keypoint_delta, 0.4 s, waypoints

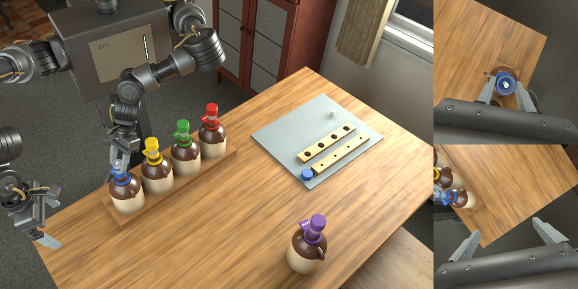R -405 845 463, 24 97 7, 28 0 -96, 110. L -320 976 752, -26 91 -32, -78 0 62, 41. Base. Camera 1234, 0 76 65, 100 0 0

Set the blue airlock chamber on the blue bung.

R500499500500501499500500499 L500502499491500509509500495 B499500500
